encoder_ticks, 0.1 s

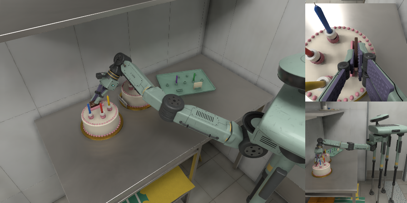R joints -28 104 91 43 125 97 -84, 949 233 135, 20 67 -72, 96 -27 1, 5. Torso joints 593. Base. Camera 174 712 897, 48 -57 -67, -77 -64 0
1731,3226,3078,2537,3468,3147,1097,5,593,0,0,2048

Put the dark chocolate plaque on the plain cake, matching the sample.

1735,3226,3079,2528,3466,3147,1104,0,593,0,0,2048
